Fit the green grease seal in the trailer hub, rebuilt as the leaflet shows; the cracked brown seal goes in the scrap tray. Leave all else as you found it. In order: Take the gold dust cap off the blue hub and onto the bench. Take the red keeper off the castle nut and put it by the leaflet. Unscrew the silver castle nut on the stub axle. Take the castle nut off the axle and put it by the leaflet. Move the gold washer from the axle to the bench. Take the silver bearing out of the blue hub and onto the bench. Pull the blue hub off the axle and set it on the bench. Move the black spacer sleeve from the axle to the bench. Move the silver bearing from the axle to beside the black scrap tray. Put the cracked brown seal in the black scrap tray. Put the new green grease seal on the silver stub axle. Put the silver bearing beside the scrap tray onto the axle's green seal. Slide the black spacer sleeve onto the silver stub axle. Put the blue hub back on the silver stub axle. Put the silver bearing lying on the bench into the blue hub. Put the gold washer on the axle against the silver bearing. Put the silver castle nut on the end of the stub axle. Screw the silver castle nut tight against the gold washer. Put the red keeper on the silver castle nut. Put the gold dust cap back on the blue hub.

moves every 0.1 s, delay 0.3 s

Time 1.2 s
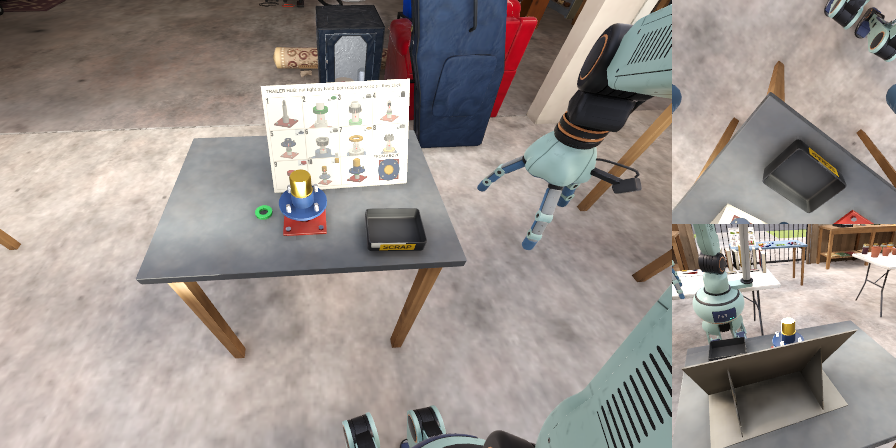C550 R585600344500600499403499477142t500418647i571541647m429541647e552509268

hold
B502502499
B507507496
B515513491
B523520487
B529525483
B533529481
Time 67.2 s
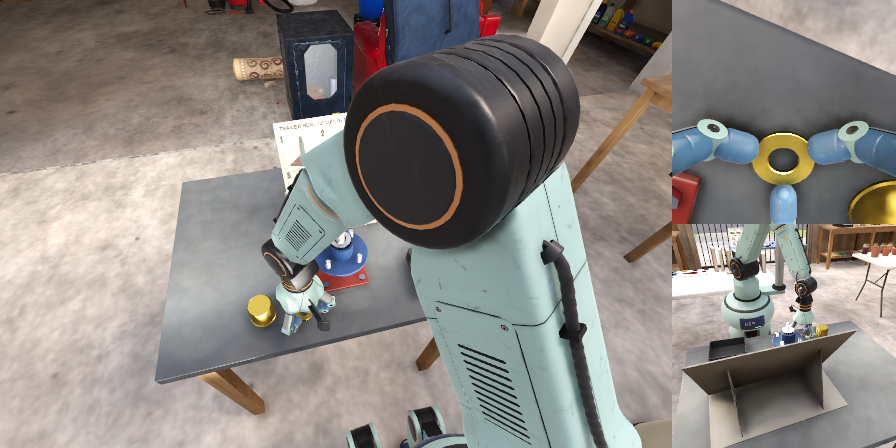C550 R480663319500600500400500491039t500472633i523513632m476513633e516526289

R500486500
R500472500m501500500
R500459499
R500452500
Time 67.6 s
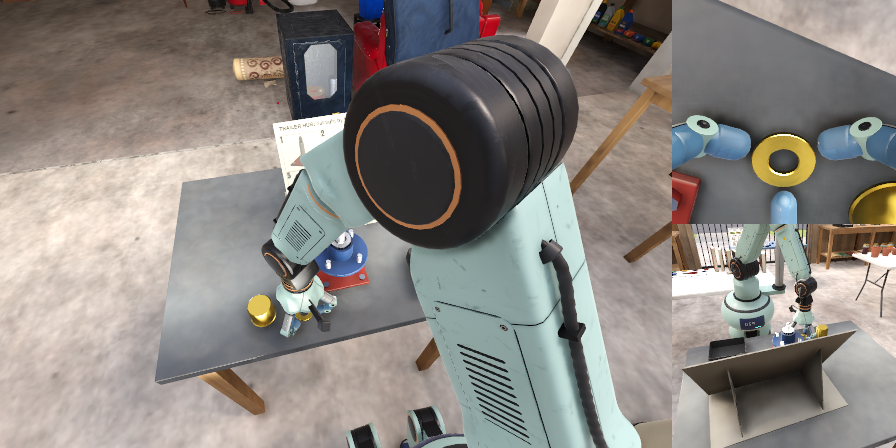C550 R481662319500600500400500491049t500468633i528516632m472516633e518525288

R500449500
R501449502
R505451508
R511456516
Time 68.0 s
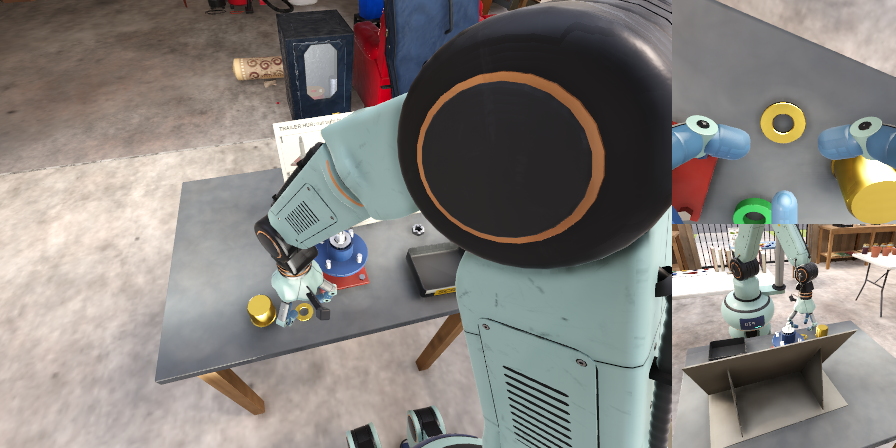C550 R480643319500600500400500491049t500468633i528516632m472516633e527516277

R518465526
R524476535
R527486541
R528493541
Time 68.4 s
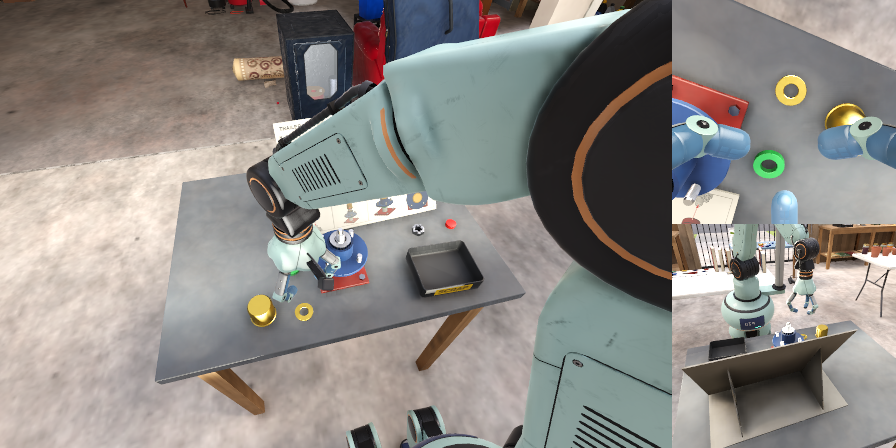C550 R484623324499600500400499491048t500468633i528516632m472516633e535512271

R527501540
R524511535
R515528522
R505540508501500499500
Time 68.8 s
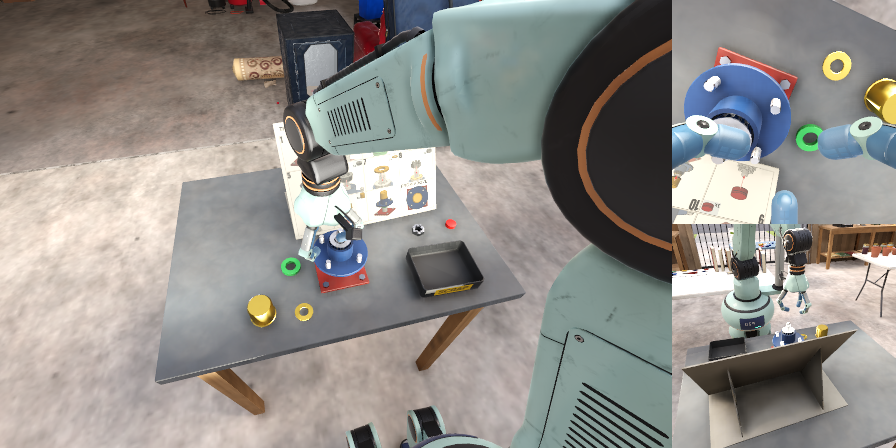C550 R495617341499600499400499491048t500468633i528516632m472516633e536514277

R500536501
R499524499t500504500i495498500m504497500
R500512500
Rt500504500i496498500m504497500
